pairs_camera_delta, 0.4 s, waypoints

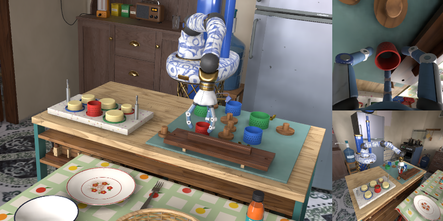R 144 60 1599, -8 96 28, -46 21 -86, 72, tips 0 -44 146, 38 22 147, -38 22 147. Base. Camera 698, 6 -92 -38

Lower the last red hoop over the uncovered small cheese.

position x=+0 y=+0 z=+0 grip=-15 thumb thumb_x=+0 thumb_y=+9 thumb_z=+1 index index_x=-8 index_y=-4 index_z=+0 middle middle_x=+7 middle_y=-4 middle_z=+0 | base forward=+0 left=+0 turn_left=+0.0
